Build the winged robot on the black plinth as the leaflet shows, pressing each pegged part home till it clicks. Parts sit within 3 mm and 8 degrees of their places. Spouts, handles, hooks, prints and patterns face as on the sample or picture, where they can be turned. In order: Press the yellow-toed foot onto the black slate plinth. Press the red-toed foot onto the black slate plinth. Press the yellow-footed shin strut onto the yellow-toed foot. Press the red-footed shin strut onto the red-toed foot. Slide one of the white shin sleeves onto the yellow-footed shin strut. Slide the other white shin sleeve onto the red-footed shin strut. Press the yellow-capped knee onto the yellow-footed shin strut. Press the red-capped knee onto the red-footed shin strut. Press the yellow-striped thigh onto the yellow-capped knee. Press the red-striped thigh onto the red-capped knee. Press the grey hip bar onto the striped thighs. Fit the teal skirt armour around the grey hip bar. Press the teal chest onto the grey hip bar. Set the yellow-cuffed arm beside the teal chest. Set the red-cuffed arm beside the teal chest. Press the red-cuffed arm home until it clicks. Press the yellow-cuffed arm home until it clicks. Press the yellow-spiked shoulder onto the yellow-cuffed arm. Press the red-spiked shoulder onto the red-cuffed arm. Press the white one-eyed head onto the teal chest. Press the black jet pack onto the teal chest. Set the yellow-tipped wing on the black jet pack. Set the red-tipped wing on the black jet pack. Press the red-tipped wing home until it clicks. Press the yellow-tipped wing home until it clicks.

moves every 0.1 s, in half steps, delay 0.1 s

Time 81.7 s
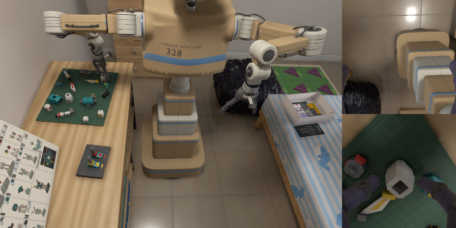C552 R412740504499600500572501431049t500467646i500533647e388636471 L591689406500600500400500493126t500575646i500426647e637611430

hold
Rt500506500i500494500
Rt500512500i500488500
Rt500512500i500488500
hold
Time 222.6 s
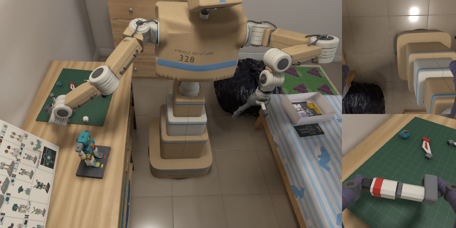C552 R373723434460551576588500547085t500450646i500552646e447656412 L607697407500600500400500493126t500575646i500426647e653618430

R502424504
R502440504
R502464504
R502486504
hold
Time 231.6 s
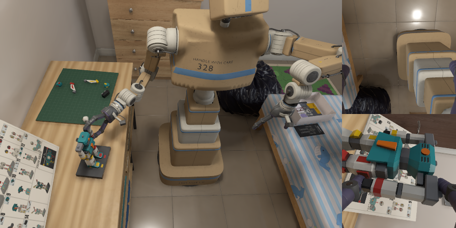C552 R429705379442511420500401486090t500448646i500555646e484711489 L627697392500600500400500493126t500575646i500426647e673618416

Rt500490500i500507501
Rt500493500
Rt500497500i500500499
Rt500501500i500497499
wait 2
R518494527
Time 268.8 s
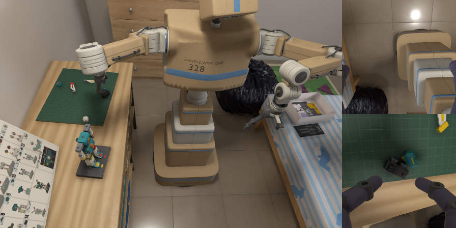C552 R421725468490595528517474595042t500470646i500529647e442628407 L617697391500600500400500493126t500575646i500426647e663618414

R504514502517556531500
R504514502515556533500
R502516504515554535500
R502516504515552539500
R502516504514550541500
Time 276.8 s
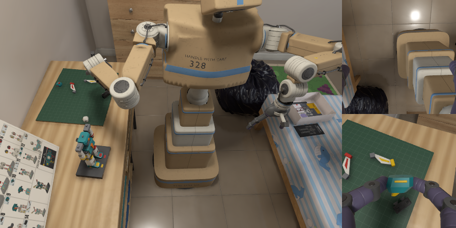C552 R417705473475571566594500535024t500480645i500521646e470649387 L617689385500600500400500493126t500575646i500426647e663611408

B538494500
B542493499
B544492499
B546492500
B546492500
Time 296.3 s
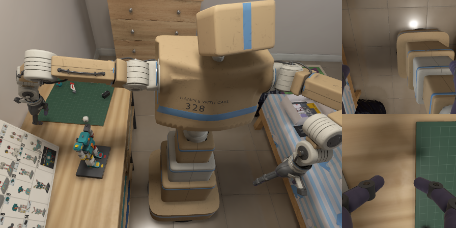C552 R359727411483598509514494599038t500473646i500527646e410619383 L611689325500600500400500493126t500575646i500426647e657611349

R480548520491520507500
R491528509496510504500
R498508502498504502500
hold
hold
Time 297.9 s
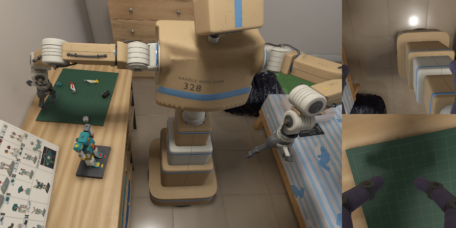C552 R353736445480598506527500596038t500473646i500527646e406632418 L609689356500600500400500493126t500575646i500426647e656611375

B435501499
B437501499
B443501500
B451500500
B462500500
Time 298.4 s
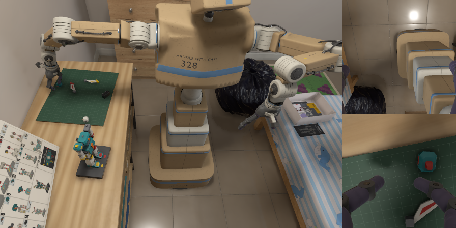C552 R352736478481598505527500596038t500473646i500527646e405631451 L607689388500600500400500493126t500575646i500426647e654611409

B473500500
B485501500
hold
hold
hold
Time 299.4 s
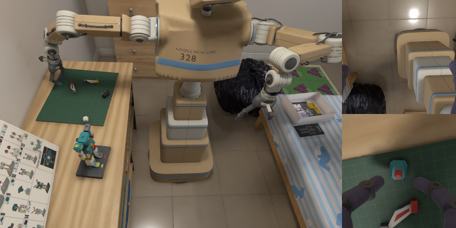C552 R351736488481598506527500596038t500473646i500527646e404631463 L607689398500600500400500493126t500575646i500426647e653611421

R494518503
R488540505
R490544505
R492534505500500502500
R496518502
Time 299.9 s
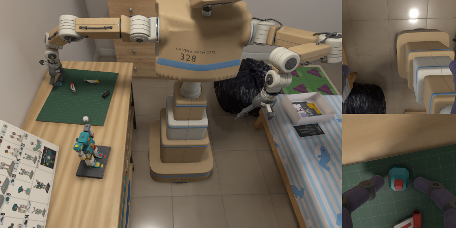C552 R349743488481598506527500596038t500473646i500527646e404638467 L607689398500600500400500493126t500575646i500426647e653611421

R500504502
hold
Rt500506500i500494500
Rt500512500i500488500
Rt500512500
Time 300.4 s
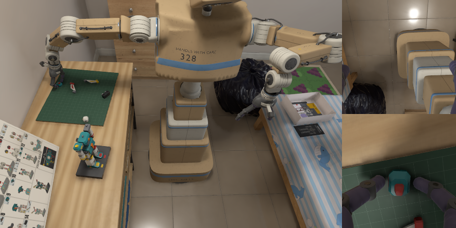C552 R348745488480598506527500596033t500476646i500525646e404640468 L607689398500600500400500493126t500575646i500426647e653611421

Rt500510500i500488500
Rt500515493i500476490
Rt500531481i500455470
Rt500541469i500443450
Rt500539473i500447456
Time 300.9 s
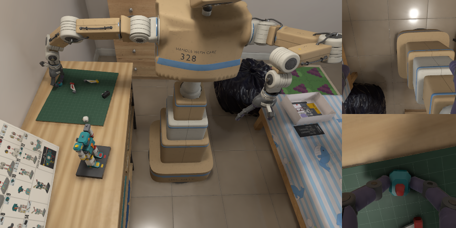C552 R348745488480598506527500596020t500482646i500520647e404640468 L607689398500600500400500493126t500575646i500426647e653611421

Rt500533479i500451465
Rt500528485i500457473
Rt500522490i500464480
R504494500t500518492i500469484
R509474493500498500500
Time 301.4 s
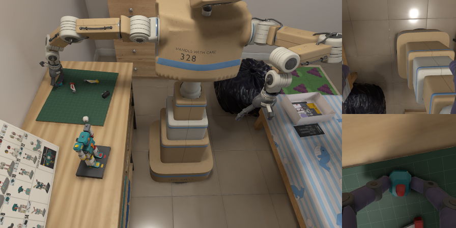C552 R348745488480598506527500596021t500482645i500520647e404640468 L607689398500600500400500493126t500575646i500426647e653611421

R517452483500494500500
R533440459500484498500t500522490i500467482
R551442437500474496500i500467483
R560444425502468496500
R563448420502466496500t500526487i500462478
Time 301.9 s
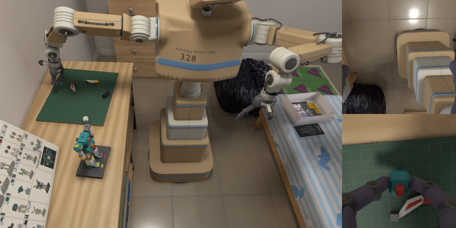C552 R356733478480598503514499599021t500482645i500520646e405626459 L607689398500600500400500493126t500575646i500426647e653611421

R563450418501462494500t500530484i500457472
R565452418501460494500t500534480i500452466
R563454418500458496500t500537476i500449460
R565452416500456496500t500540473i500446454e546444452
R563450418500456496500
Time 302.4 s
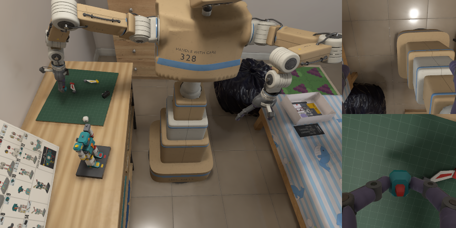C552 R372721456483598498479498598020t500482644i500520646e414608444 L607689398500600500400500493126t500575646i500426647e653611421

R563450418500456496500t500539474
R563452420500454496500
R563452420500454498500t500537476i500447457
R563452420498454498500e563458466
R563454420498454498500t500534480i500450463e562460475
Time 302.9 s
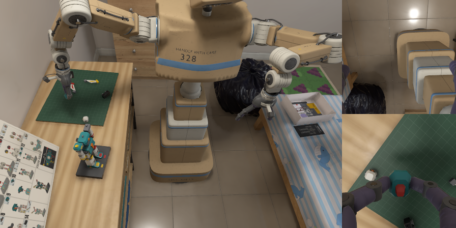C552 R389709434486599493441498581020t500483644i500520646e429595431 L607689398500600500400500493126t500575646i500426647e653611421

R563452420498454500500e566464474
R562454422498456500500t500529484i500456471e568468476
R561452420498458500500t500524489i500462479e569472480
R561452420498458502500t500518493i500470485e569474486
R563452420496458502500
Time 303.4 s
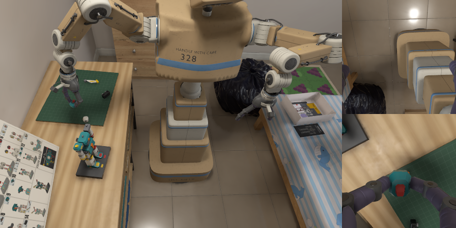C552 R405697411490599486414498551021t500482645i500520646e447586425 L607689398500600500400500493126t500575646i500426647e653611421

R563452420496462502500
R563450418496464502500
R562454422496466502500
R560460425496470502500
R556470429498474502500t500520491e536498495
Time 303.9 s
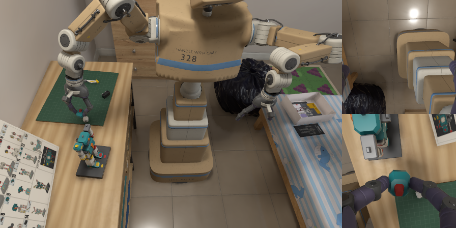C552 R422686389493598481402496519021t500481645i500519646e465581423 L607689398500600500400500493126t500575646i500426647e653611421

R540494448498484500500e517508487
R524514470498492500500e510520477
R509516489e506520479
hold
R500498504
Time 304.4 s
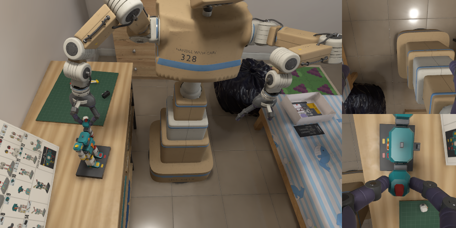C552 R429686379494598480400496509021t500481645i500519646e471583419 L607689398500600500400500493126t500575646i500426647e653611421

hold
R500498502
hold
R498498502500500498500
R494500504500498496500
R494502504500498496500
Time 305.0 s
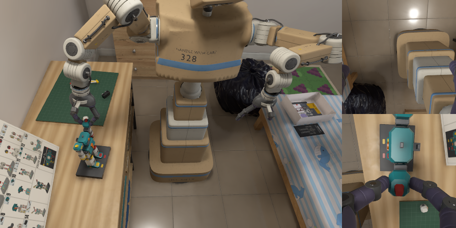C552 R429686379494598480400496509021t500481645i500519646e471583419 L607689398500600500400500493126t500575646i500426647e653611421

R496502502
R500502502500500498500
R502504502
R502506502
R500506502
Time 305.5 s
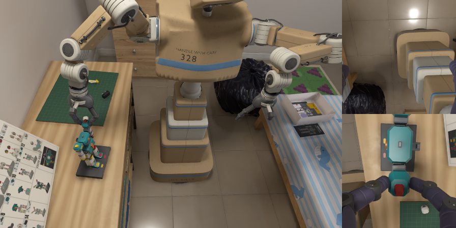C552 R428688379497598480400499508021t500481645i500519646e468584419 L607689398500600500400500493126t500575646i500426647e653611421

R500504502
hold
hold
hold
R502502504
R502506504
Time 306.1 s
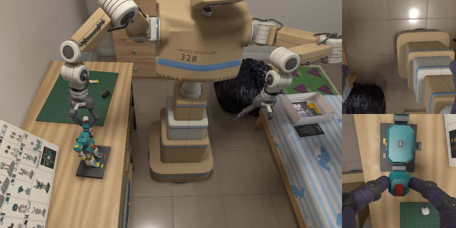C552 R428689379497598480400499508021t500481645i500519646e468585418 L607689398500600500400500493126t500575646i500426647e653611421

R500508502
R500512502t500524489i500465481
R500516502t500528486i500459475
R500518502t500532483i500455470
Rt500535479i500451465e503516484
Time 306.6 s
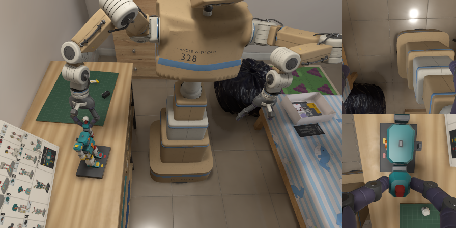C552 R428690380497598479400498508021t500482645i500519645e468586417 L607689398500600500400500493126t500575646i500426647e653611421

Rt500539474i500448460
Rt500540472i500447457
Rt500540473
R500514502
R500516502
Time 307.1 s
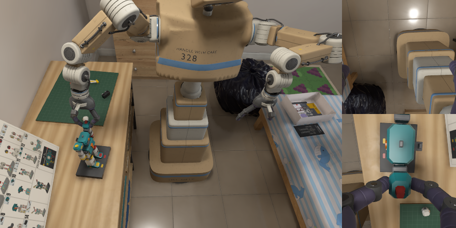C552 R428691379496598479400498508020t500483644i500519644e468586416 L607689398500600500400500493126t500575646i500426647e653611421

R500520502
hold
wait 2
R498522502
R498526502
hold
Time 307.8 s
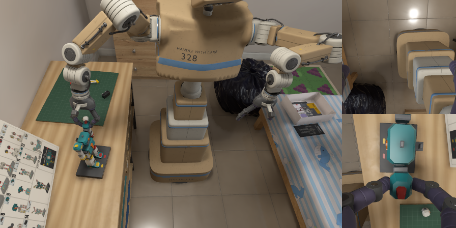C552 R428691379496598479400498508020t500484643i500520644e468587416 L607689398500600500400500493126t500575646i500426647e653611421

hold
hold
R498512504
R498506504
R498502502
R500496504
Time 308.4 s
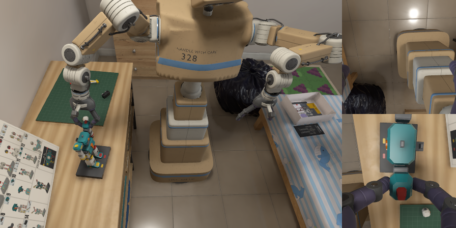C552 R428692379496598479400498508020t500484643i500520645e468587415 L607689398500600500400500493126t500575646i500426647e653611421

R500496504
hold
Rt500534479i500449464
Rt500530484i500454472
Rt500525488i500461479
Rt500519492i500468486
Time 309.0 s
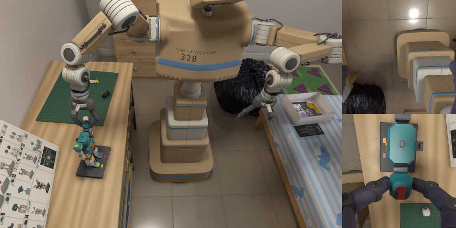C552 R428691379497598479400499508020t500483644i500520645e469587416 L607689398500600500400500493126t500575646i500426647e653610421

Rt500510496i500483494
Rt500501499i500499500
Rt500499499i500502500
Rt500497500i500504500
Rt500493500i500506500
Rt500491501i500507500
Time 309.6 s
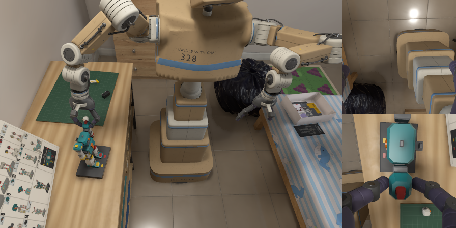C552 R428691380497598480400499508026t500480644i500523646e469587416 L607689398500600500400500493126t500575646i500426647e653611421

Rt500493501i500504500
hold
Rt500499501i500500501
hold
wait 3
R500480504504500500500
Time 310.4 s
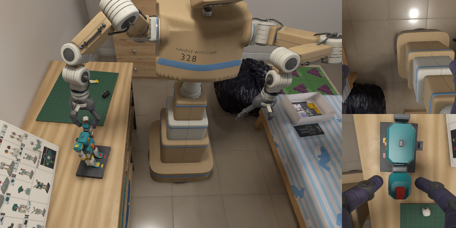C552 R428691380497598480400499508041t500471646i500529647e469587416 L607689398500600500400500493126t500575646i500426647e653611421

R501466506506500499500t500505500i500495500
R501470506508500499500
R500482504508500499500t500505500i500494500
R500488500508500499500t500505500i500494500
R500490500508500499500t500505500i500494500
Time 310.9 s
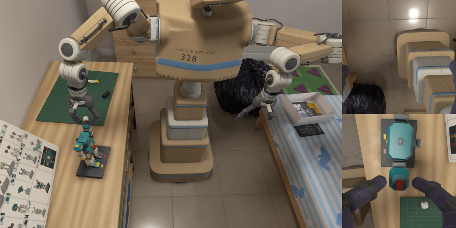C552 R428686380497599485400499508031t500476646i500524647e470585417 L607689398500600500400500493126t500575646i500426647e653611421

R500490502508500499500t500505500i500494500
R500490502506500499500t500505500i500494500
R502490500506500497500t500505500i500494500
R502490500508500497500t500505500i500494500
R500490500508500499500t500505500i500494500
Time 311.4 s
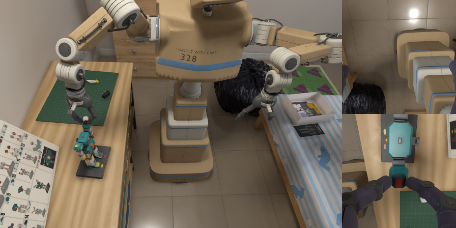C552 R428684380498600491400499508015t500484646i500515647e469585417 L607689398500600500400500493126t500575646i500426647e653611421

R500490500508498499500t500505500i500494500
R500490500506498499500t500505500i500494500
R500488500506500499500t500505500i500494500
R500488498506500499500t500505500
R502490498t500505498i500492496
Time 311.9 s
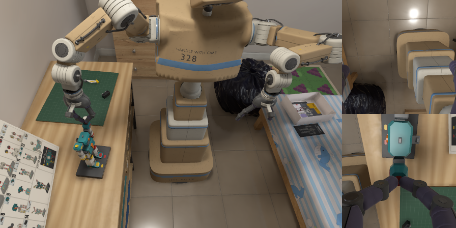C552 R428682379499600498400500507000t500491646i500507647e468586417 L607689398500600500400500493126t500575646i500426647e653611421

R500496500502500500500t500519490i500472483
R500502502t500514493i500477488
R500504502t500507497i500488495
R502502502t500502499i500495498
R502500504t500501499i500495498
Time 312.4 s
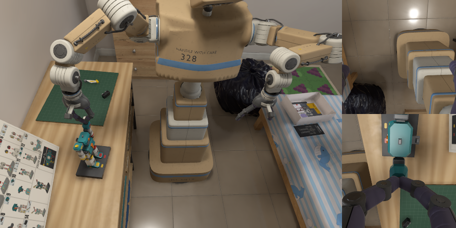C552 R428682379500600500400500507000t500494646i500505647e467587416 L607689398500600500400500493126t500575646i500426647e653611421

Ri500495498
hold
hold
Ri500496498
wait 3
R500500504
R500504504
R500508504
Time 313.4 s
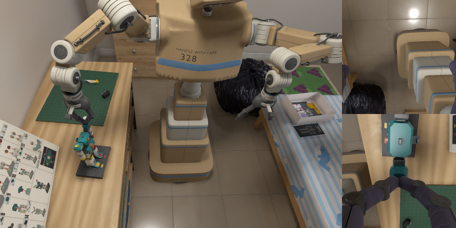C552 R428683379500600500400500507000t500492646i500505647e467587416 L607689398500600500400500493126t500575646i500426647e653611421

R500508502
R500508502t500502499
R500508502
R502510502t500506497i500490495
R502514502t500508497i500488495
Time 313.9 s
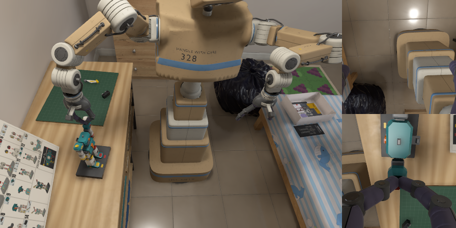C552 R428685379500600500400500507000t500492645i500505646e467588415 L607689398500600500400500493126t500575646i500426647e653610421

R500518502t500509496i500487494
R500520502t500510496i500485493
Ri500484493
R500520502t500511495i500482492
Rt500512495i500481491
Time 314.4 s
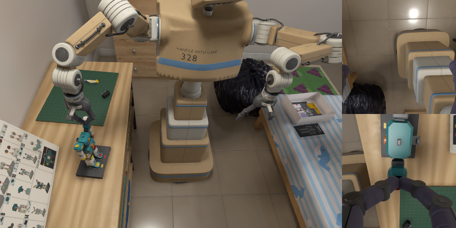C552 R428685379499600500400499507000t500493645i500505646e467588414 L607689398500600500400500493126t500575646i500426647e653611421

Rt500514494i500480490
Ri500478489
R500510502t500515494i500477489
R500502502t500515493i500477488
R500494502t500509495i500484492
R500486504500500498500t500499499i500499498
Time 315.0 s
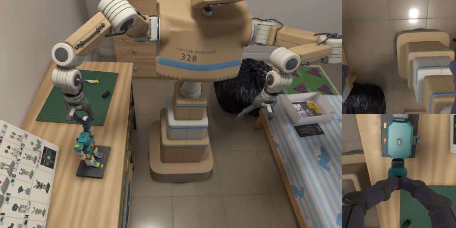C552 R428685379500600500400500507000t500493646i500505646e467588415 L607689397500600500400500493126t500575646i500426647e653611421

R500486504t500491500i500509500
Rt500491501i500511501
Rt500493501
hold
R500492504
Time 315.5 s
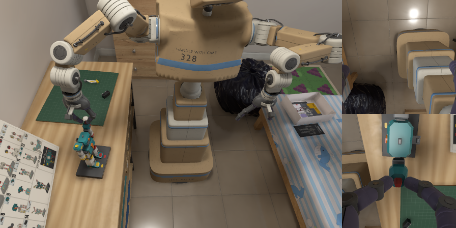C552 R428684379500600500400500507014t500484646i500515647e467587415 L607689398500600500400500493126t500575646i500426647e653610421

R499470510500502500500
R492454521500508500500
R478482546500532500500
R464526571500558500500t500494500i500506500
R460554576500572500500t500488500i500512500
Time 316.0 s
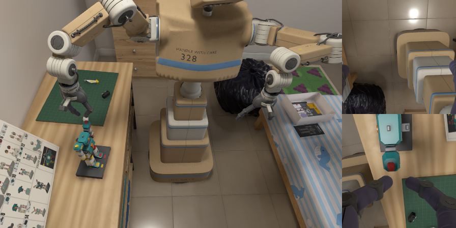C552 R424680386500600500403500523016t500483646i500516647e467584419 L607689398500600500400500493126t500575646i500426647e653610421

R464562571500578500500e462512499
R468564567502582500500e456514500
R469560565502582502500e454518500
R471556561500580502500
R471554559500578502500
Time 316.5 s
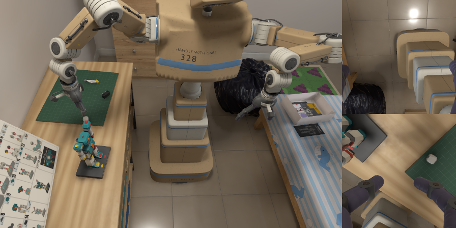C552 R415696403501600500442500582039t500472646i500527647e456586419 L607689398500600500400500493126t500575646i500426647e653611421

R471556561500580500500
R471556561500580500500
R471562561500580502500e437536509
R473570559500580502500e433544514
R476580550500578500500e431558512
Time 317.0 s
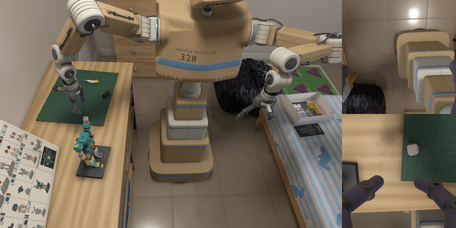C552 R407713419500600500512500599039t500472646i500528647e441594421 L607689398500600500400500493126t500575646i500426647e653611421

R481584540500570500500e438568507
R490576523500550502500e452564504
R497562510500528502500
R500534504
hold
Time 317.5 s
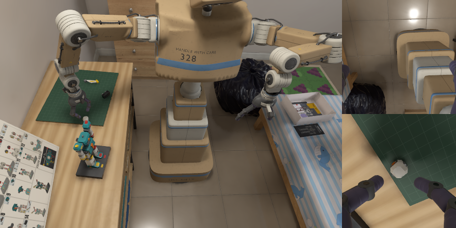C552 R403733426500600500556500583039t500472646i500528647e426609424 L607689398500600500400500493126t500575646i500426647e653611421

hold
hold
R502520502500502500500
R504544502
R502548502
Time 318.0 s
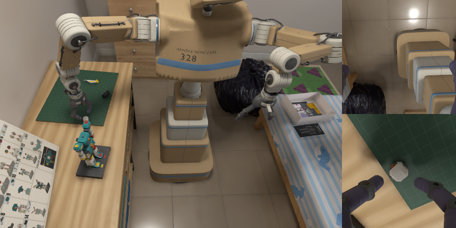C552 R403737425500600500556500583039t500472646i500528647e425612423 L607689398500600500400500493126t500575646i500426647e653611421

R502534502
R502516502
hold
hold
Rt500506500i500493500
Rt500512500i500487500
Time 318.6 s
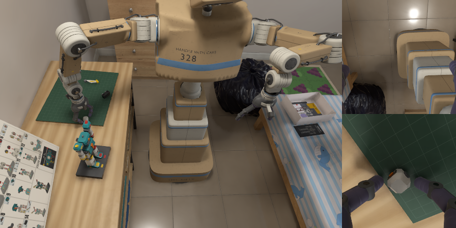C552 R404743425500600500556500583039t500472646i500528647e423620423 L607689398500600500400500493126t500575646i500426647e653611421

Rt500512500i500487500
Rt500506500i500495499
R502498504t500516493i500474488
Rt500531481i500454468
Rt500541470i500444451
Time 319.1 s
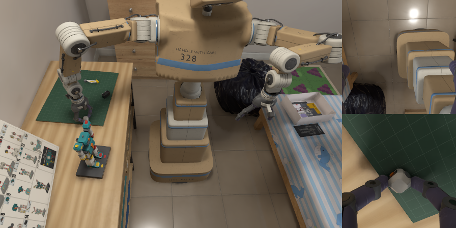C552 R404743425500600500556500583024t500480647i500521647e423620423 L607689398500600500400500493126t500575646i500426647e653611421

Rt500541472i500445453
Rt500541472i500444453
hold
hold
R502468502
R502438500500498500500
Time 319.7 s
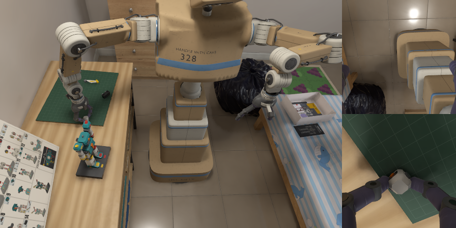C552 R404743426500600500556500583021t500482645i500520646e423620423 L607689398500600500400500493126t500575646i500426647e653611421

R502412496498494500500e527426506
R501396492500484500500e537416507
R502396480500460500500e550422500
R501402466500436500500e557436491
R502420454500424502500e553456487
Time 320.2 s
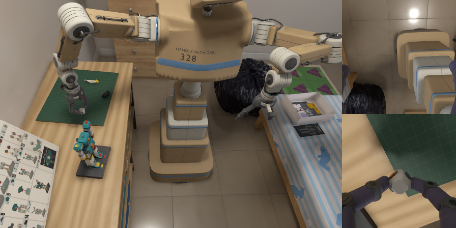C552 R404722423500600499544501590021t500482645i500520646e431601423 L607689398500600500400500493126t500575646i500426647e653611421

R501432446500422502500
R501444442500422502500
R503452442500424500500
R505456441500422500500
R507458443500422500500
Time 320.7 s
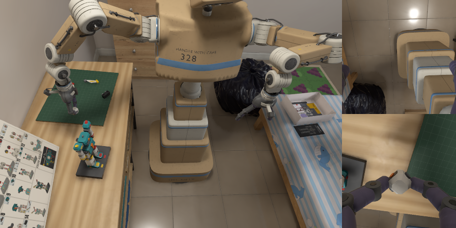C552 R404705409499600499476500597021t500482645i500520646e444593420 L607689398500600500400500493126t500575646i500426647e653611421

R509458445500424502500e525498488
R514458447498424502500
R520458448498424502500
R524458450500424502500
R528458451500424502500
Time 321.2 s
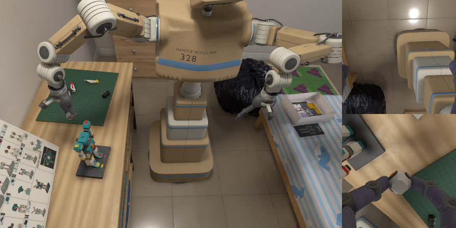C552 R406695393498600499418499558021t500482645i500520646e452592416 L607689398500600500400500493126t500575646i500426647e653611421

R534456453500424500500
R538456455500424500500
R542456454500424502500e528496496
R548456452500422502500e528496496
R552458451500424502500e526500494
